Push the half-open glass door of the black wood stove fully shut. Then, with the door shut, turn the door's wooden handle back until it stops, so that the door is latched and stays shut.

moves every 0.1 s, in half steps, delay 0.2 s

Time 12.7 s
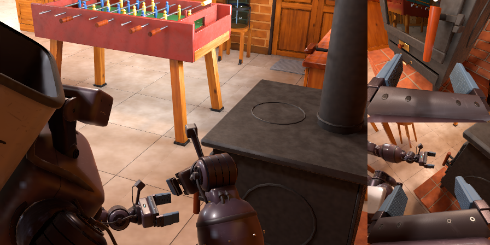C525 R504645483472556578585476547094e527686392 L493723559596497527527503404093e366714524

done
